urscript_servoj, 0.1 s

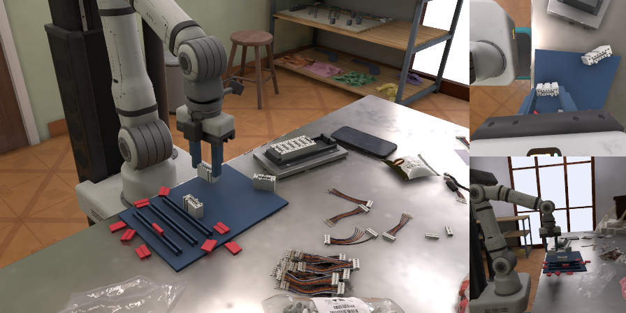R joints 8 -18 129 0 68 76, 330 -39 799, 1 0 -100, 100 10 1, 43. Torso joints 158. Camera 871 -530 1271, -58 62 -52, 72 69 1
servoj([0.1467, -0.3129, 2.2541, 0.0052, 1.1955, 1.3259])
rq_move(155)
set_torso([0.158])

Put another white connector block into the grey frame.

servoj([0.1025, -0.3148, 2.2167, 0.0050, 1.2353, 1.2410])
rq_move(177)
